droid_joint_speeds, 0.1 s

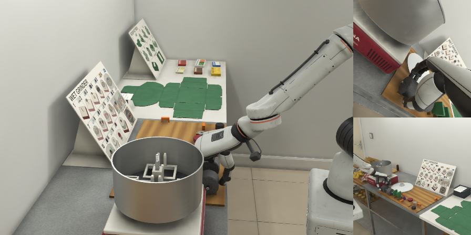R joints -27 -7 141 -74 28 64, 494 125 837, 8 -23 -97, 99 16 5, 66, tips 21 22 177, 34 109 178, 9 111 178, -14 57 94, -31 56 85. Torso joints 398. Base. Camera 266 1207 1541, 27 -87 -41, -95 -30 1

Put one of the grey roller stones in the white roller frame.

[0.00, 0.00, 0.00, 0.00, 0.00, 0.00, 0.53, 0.000, -0.023, 0.001, 0.000, 0.030, 0.000, 0.000, 0.000, 0.000, 0.000, 0.000, 0.000, 0.000, 0.000, 0.000, 0.000, 0.000, 0.000, 0.00]
